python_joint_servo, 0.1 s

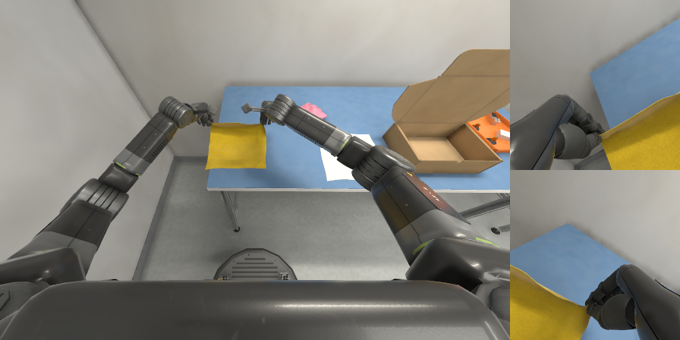R joints 64 17 -68 75 25 -60 61, 651 -35 881, 20 14 -97, 98 1 20, 0, tips 15 46 123, 21 54 126, 4 49 126, -12 47 122, -27 49 109. L joints 49 31 -42 85 29 -59 39, 641 190 883, 20 -15 -97, -98 -1 -20, 0, tips 14 -49 122, 23 -52 126, 5 -46 124, -13 -47 121, -27 -49 109. Torso joints 296. Base. Head 0 54. Camera 84 1 1373, 55 0 -84, 0 -100 0
right.servo_j([1.124, 0.301, -1.181, 1.308, 0.435, -1.045, 1.070])
right.gripper.move(0.000)
right.move_thumb(0.015, 0.046, 0.123)
right.move_index(0.021, 0.054, 0.126)
right.move_middle(0.004, 0.049, 0.126)
right.move_ring(-0.012, 0.047, 0.122)
right.move_little(-0.027, 0.049, 0.109)
left.servo_j([0.851, 0.538, -0.735, 1.479, 0.508, -1.038, 0.678])
left.gripper.move(0.000)
left.move_thumb(0.014, -0.049, 0.122)
left.move_index(0.023, -0.052, 0.126)
left.move_middle(0.005, -0.046, 0.124)
left.move_ring(-0.013, -0.047, 0.121)
left.move_little(-0.027, -0.049, 0.109)
torso.move(0.296)
base.move(0.000, 0.000, 0.000)
head.move(0.000, 0.948)

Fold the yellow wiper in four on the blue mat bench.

right.servo_j([1.125, 0.281, -1.182, 1.293, 0.425, -1.048, 1.075])
right.move_thumb(0.021, 0.084, 0.099)
right.move_index(0.019, 0.027, 0.113)
right.move_middle(0.005, 0.035, 0.118)
left.servo_j([0.857, 0.543, -0.731, 1.457, 0.526, -1.022, 0.656])
left.move_thumb(0.021, -0.084, 0.099)
left.move_index(0.018, -0.026, 0.113)
left.move_middle(0.005, -0.037, 0.119)
head.move(0.000, 0.946)
